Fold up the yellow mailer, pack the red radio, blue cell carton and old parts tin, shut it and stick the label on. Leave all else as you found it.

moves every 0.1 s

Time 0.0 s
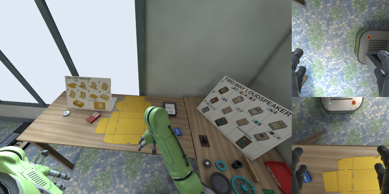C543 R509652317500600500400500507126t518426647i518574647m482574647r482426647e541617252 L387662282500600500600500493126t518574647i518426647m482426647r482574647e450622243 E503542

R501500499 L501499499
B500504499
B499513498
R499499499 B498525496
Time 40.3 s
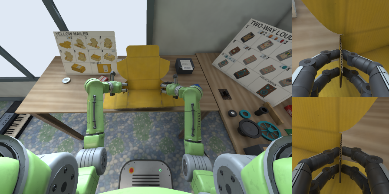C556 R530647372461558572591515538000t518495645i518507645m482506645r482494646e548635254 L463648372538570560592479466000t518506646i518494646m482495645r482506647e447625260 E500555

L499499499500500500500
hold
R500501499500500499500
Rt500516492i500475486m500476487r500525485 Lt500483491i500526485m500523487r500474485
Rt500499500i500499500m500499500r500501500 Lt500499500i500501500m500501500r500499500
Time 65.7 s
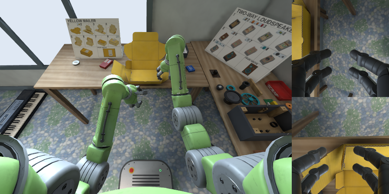C556 R531630379500596527400500499047t518469647i518531646m482531647r482469647e540609296 L487634340527586543500544410032t518524647i518476647m482476647r482524646e451620250 E500555

B517500500
B529500500
R500503504499500500500 B539500500
B546500500
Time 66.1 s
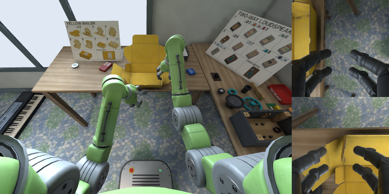C555 R531630380500596527400500499047t518469647i518531646m482531647r482469647e540609298 L487634341527586543500545411032t518524647i518476647m482476647r482524646e451620252 E500555

B549500500
B548500500
B544500500
B537500500
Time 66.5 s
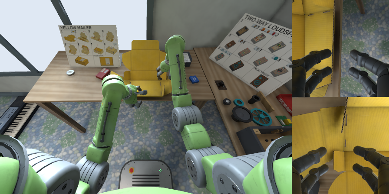C556 R531631378500597526400500499047t518469647i518531646m482531647r482469647e540609295 L487634340527586542500544410032t518524647i518476647m482476647r482524646e451620249 E500555

B528500500
B516500500
hold
hold
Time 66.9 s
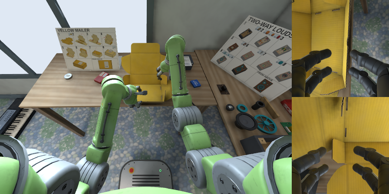C556 R531631378500597526400500499047t518469647i518531646m482531647r482469647e540609294 L487634339527586542500544410032t518524647i518476647m482476647r482524646e451620248 E500555

R502502498 L502505495503500500500t500498500i500501500m500502500r500499500 B500500500
R504510504500501500500 L504515498504501500500t500494500i500505500m500505500r500495500
R505517509 L506523502505501500500
R504520509500501500500 L507526503506501500500t500495500i500505500m500505500r500495500
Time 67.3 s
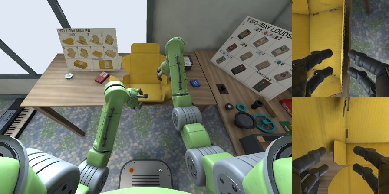C556 R532634381500597526400500500047t518469647i518531646m482531647r482469647e540611297 L489640340528584547500549413024t518519647i518479647m482480647r482521647e450624247 E500555

R503519505 L507524504505501500500t500495500i500505500m500505500r500495500
R501517503 L506521506t500495500i500505500m500505500r500495500
R500514502 L505517507t500495500i500505500m500505500r500495500
R500511502 L504512506t500495500i500505500m500505500r500495500
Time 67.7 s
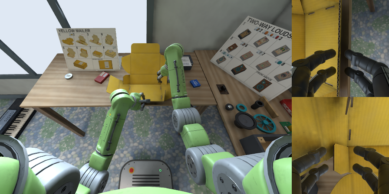C556 R533642383500596526400500501047t518469647i518531646m482531647r482469647e541615297 L492650343528582550499552415013t518514647i518485647m482485647r482515647e449628245 E500555

R501506501 L503506504t500495500i500505500m500505500r500495500
Lt500495500i500505500m500505500r500495500
Lt500495500i500505500m500505500r500495500
Lt500495500i500505500m500505500r500495500
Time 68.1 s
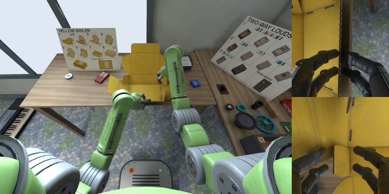C556 R533644383500596526400500501047t518469647i518531646m482531647r482469647e541615297 L492651344528582550499552415002t518508647i518490647m482490647r482510647e449629245 E500555

Lt500499500i500505500m500501500r500495500
Rm500488500r500512500 Lt500496498i500505498m500505498r500496498
Rm500487500r500513500 Lt500483490i500523486m500524486r500478487
Rm500487499r500513499 Lt500471481i500538472m500539472r500464473
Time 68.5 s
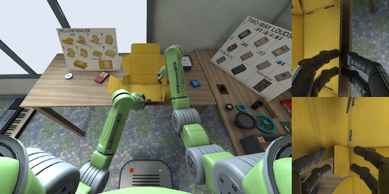C556 R533644383501596527400500501047t518469647i518531646m482523647r482477647e541615297 L492651344528582550499553415000t518506647i518492647m482492647r482506646e449629245 E500555

Rm500486498r500514498 Lt500467476i500544464m500545463r500458465
Rm500486497r500514497 Li500543465m500544465r500459467
Rm500487497r500513497 Lm500543465
Rm500491498r500510498 Lt500469478r500460468
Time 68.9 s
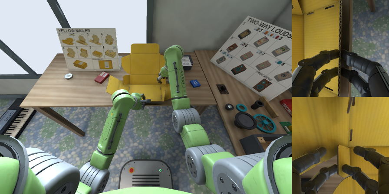C556 R533644383501596527400500501047t518469647i518531646m482510645r482490645e541615297 L492651344528582550499553415000t518505646i518493646m482493646r482505645e449629245 E500555

Rm500491497r500510497
Rm500486495r500514495
Rr500515494
Rm500485493r500516492
Rm500483492r500518491
Rm500482491
R500500498 L500499500498499500500
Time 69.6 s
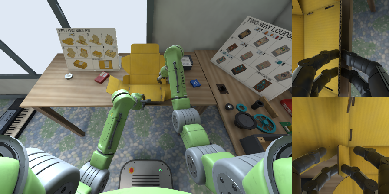C556 R533644383500596527400500501047t518469647i518531646m482508645r482492645e541615297 L492651344528582550499553415000t518505646i518493646m482493646r482505645e449629245 E500555

R500499495 L500498502491499500500
R500499492 L500497505482500500500
R499500492 L500496507476500500500
R499502492 L500496508473500500500
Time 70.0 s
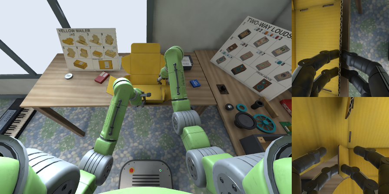C556 R533644381500596527400500501047t518469647i518531646m482507645r482493645e541617295 L493651346528591530499531405000t518505646i518493646m482493646r482505645e453622259 E500555

R499503491 L499497509472500500500
R499504489 L499497509474499500500
R498505489 L499498508478499500500
R498505489 L499499507482500500500
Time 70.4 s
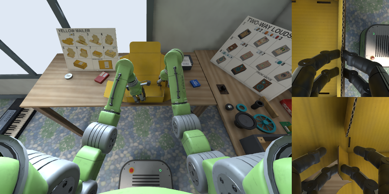C556 R532645377500596527400500501047t518469647i518531646m482507645r482493645e541619291 L493649349528596494499494400000t518506646i518494645m482493646r482505645e457606280 E500555

R498506489 L499500506486499500500
R498507490 L499500505490499500500t500467477i500541467r500461469
R498507491 L500500502494499500500
R498507491
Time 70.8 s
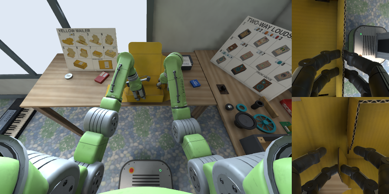C556 R531647373500596527400500501047t518469647i518531646m482506644r482492645e541621287 L492649351527594478498478402000t518506646i518495645m482493645r482505645e459599289 E500555

R498507492
R498507493
R499506495
R499506496
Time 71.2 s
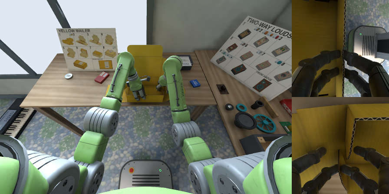C556 R531649370500596527400500501047t518469647i518531646m482506644r482493645e541623285 L493649351527594479499478402000t518506646i518495645m482493645r482505645e459599289 E500555

hold
hold
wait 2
Rt500504500i500497500m500496498r500506497
Rt500518501i500492503m500493497r500510495
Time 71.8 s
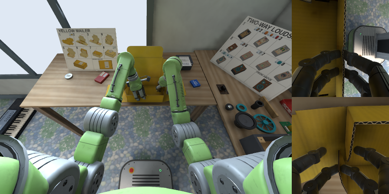C556 R530650370501596527400500501046t518469647i518531646m482506644r482492645e541623284 L493649351528594479499478402000t518506646i518495645m482493645r482505645e459599289 E500555

Rt500521499i500488500m500490496r500513493 Lt501466476i500540468m500543466
Rt500522497i500486499m500486494r500517491
Rt500515496i500484497m500485493r500517491
Ri500485497m500484493r500517491
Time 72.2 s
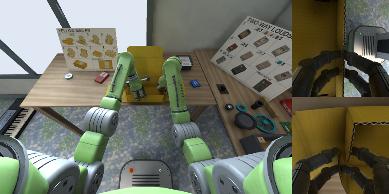C556 R530650370500596527400500501010t518494645i518519647m482507644r482493645e541623284 L493649351528594479499478402000t519506646i518495645m482493645r482505645e459599289 E500555

Ri500484496m500484492
Ri500484495 L499500499
R502501499499500500500
hold
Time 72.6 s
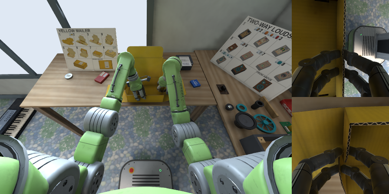C556 R530650369500596527400500501002t518498644i518515647m482506644r482493645e541623284 L493649351528594479499478402000t519506646i518495645m482493645r482505645e459599289 E500555

hold
R501501499 Lt500473483i500532478m500535477r500468479
R500501499 L499500499500499501500t500490495i500512494m500513494r500488494
R498502499 L499500499503499501500t500501500i500499500m500500501r500501500
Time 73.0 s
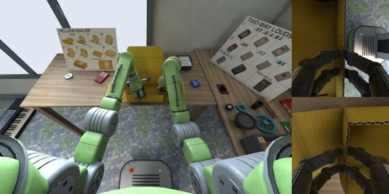C556 R529650369500596527400500501000t518497644i518513647m482506644r482493645e541623284 L493649351527594479499479402000t518507647i518495645m482493646r482506646e459600289 E500555

R496502499m500495499r500506498 L499500499507499500500t500501500m500499500
R495502499t501502500m500492498r500510496 L499499498512500500500t500501500i500498500m500499500r500501500
R495501499t501504499m500489496r500514494e499499501 L500496497515500500500t500501499i500498500m500498499r500501499e497523476
Rt501506498m500485494r500517492 L500489497511500500500t500505499i500494500m500495499r500505499
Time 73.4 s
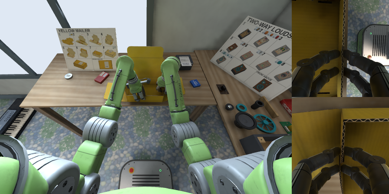C556 R528650369500596527400500501000t519495645i518510646m482507645r482492645e540622284 L492648351527596495499495400002t518510647i518492646m482491646r482509646e458606281 E500555

R499502499t501509496m500484492r500517491 L499482498505500500500t500512499i500488500m500489500r500513499
Rt500511495m500483491r500517491 L497476501502500500500t500515500i500483501m500484501r500517501
L492475504t500517500i500481501m500481501r500519501
Re500500501 L480480510t500517500i500480500m500480500r500519501e495488512
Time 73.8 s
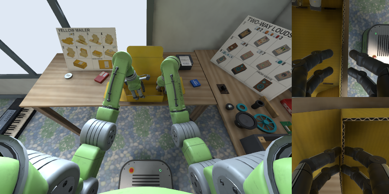C556 R528649369500596526400500501000t519497645i518511646m482506645r482493645e540622284 L491639352527596501499501400033t518525646i518477646m482476647r482524646e457602280 E500555

L467488516499500501500t500518500i500480500m500480500r500519500e491491515
L457495521t500518500i500480500m500480500r500520500e487493519
L452498524500500501500t500514500i500485500r500515500
L450500524501500502500
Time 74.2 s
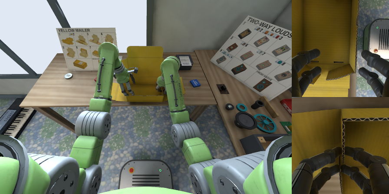C556 R528650369500596526400500501000t519497645i518511646m482506645r482493645e540622284 L473636361526596499499500400077t518546646i518454647m482454647r482546647e452599288 E500555

L453502523501500502500
L463511518m500498500
L474520513m500499500r500501500
L489526506501500502500
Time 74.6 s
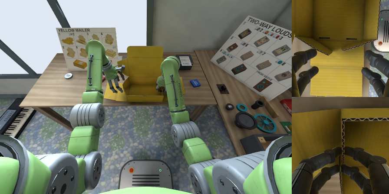C556 R528650369500596526400500501000t519497645i518511646m482506645r482493645e540622284 L457641369525597499499500400083t518550646i518450646m482450647r482549646e445600295 E500555

L504527501
L520520499
L532510499
L537504499
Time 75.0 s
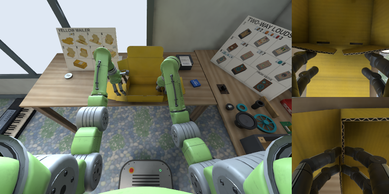C556 R528650369500596526400500501000t519497645i518512646m482506645r482493645e540622284 L461649370524597500499500400084t518550646i518450646m482450647r482550646e449605294 E500555

L539502499
L537501499
Rt500501499m500496498r500507498 L532500499
Rt500501497m500493496r500511495
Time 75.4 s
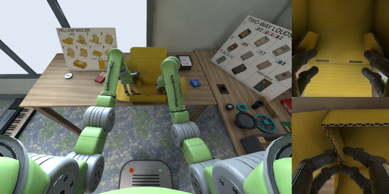C556 R528650369500597526400500501000t518497645i518511646m482506645r482492645e540622284 L477650370524597500499500400082t518549646i518451646m482450647r482550646e455605294 E500555

Rt500502496m500490494r500515492 L498497499t500502500i500498500
Rt500506494m500486492r500518491 L480493499
Rt500509494m500483490r500517490 L468488499
Rt500512495r500517490 L469476499e487489504
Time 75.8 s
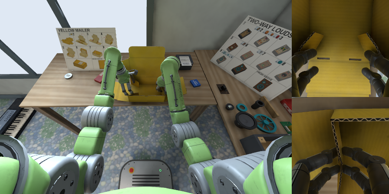C556 R528650369500597526400500501000t518494643i518509645m482507644r482493644e540622284 L474648370524597500499501400083t518550646i518450647m482450647r482550646e452603294 E500555

Re499503502 L476466499t501501500
L484464499
L490470499i500501500
L496483499t500499500
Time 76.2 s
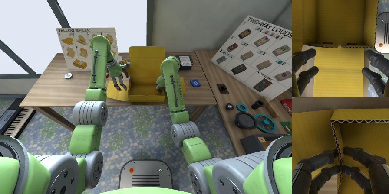C556 R528650369500597526400500501000t518497644i518511645m482507644r482493644e540623284 L464633370524597501499501400085t519551646i518449646m482450647r482550646e449595295 E500555

L499494499t499499500
hold
hold
hold
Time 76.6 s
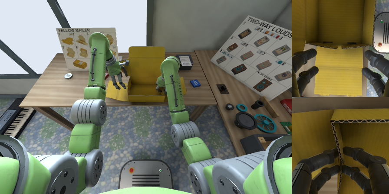C556 R528650369500597526400500501000t518497644i518511645m482507644r482493644e540623284 L464632370524597500499501400084t518550646i518450646m482450647r482550646e449594296 E500555

hold
hold
L501500500
hold
L500499499
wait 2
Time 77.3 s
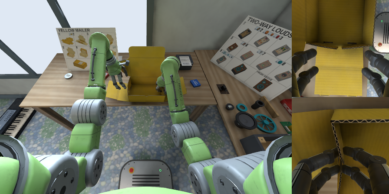C556 R528650369500597526400500501000t518497644i518511645m482507644r482493644e540623284 L464632370524597500499501400084t518550646i518450646m482450647r482550646e449594296 E500555

L490501499499492493500t500495500i500506500m500505500r500494500
L478503498498482486500t500489500i500511500m500511500r500489500
L467506497498474480500t500489500i500512500m500512500r500488500
L460508496497469475500t500492500i500512500m500512500r500488500
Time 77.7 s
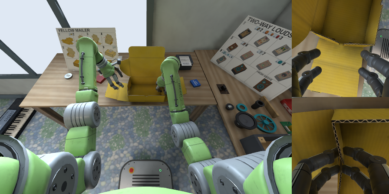C556 R527650369500597526400500501000t518497644i518511645m482507644r482493644e540623284 L456633370541591506523496403066t518541647i518459647m482459647r482541646e441596292 E500555

L457509496497466472500i500505500m500505500r500495500
L457509496497465472500t500496500i500505500m500505500r500495500
L456511496497466473500t500495500m500503500
L456513498497468476500t500497499i500506499m500506499r500494499
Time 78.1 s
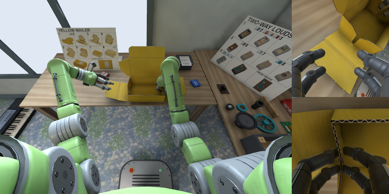C556 R528650369500597526400500501000t518497644i518511645m482507644r482493644e540623284 L437637370566569530562472427054t518535647i518466647m482465647r482534647e430603282 E500555

L458520501498473480500t500486497i500521495m500521495r500479495
L464526502499480485500t500496499i500505499m500506499r500495499
L482526502499488490500t500501501i500496501m500496501r500504501
L502521501500494495500
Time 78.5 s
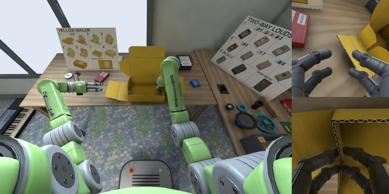C556 R528650369500597526400500501000t518497644i518511645m482507644r482493644e540623284 L423647371569553549572453450038t518529645i518475645m482475645r482525645e424609277 E500555

L520511500500497499500
L530503499
L533496499r500503501
Rm500495499r500506499 L534493499r500504501
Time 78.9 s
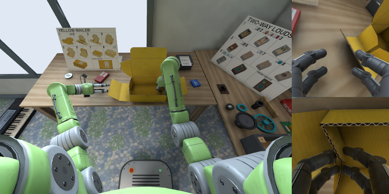C556 R528650369500597526400500501000t518496644i518511645m482506644r482492644e540623284 L432649371568552551573452452049t518533647i518468646m482468647r482530646e430612273 E500555

Rm500492499r500511498 L531488499r500505501
Rm500488497r500512497 L527483499500500501500
Rm500486495r500514495e500499501 L525479499501499502500r500504500e513501491
Rm500483492r500517492e500498500 L524477498501498503500e512506491
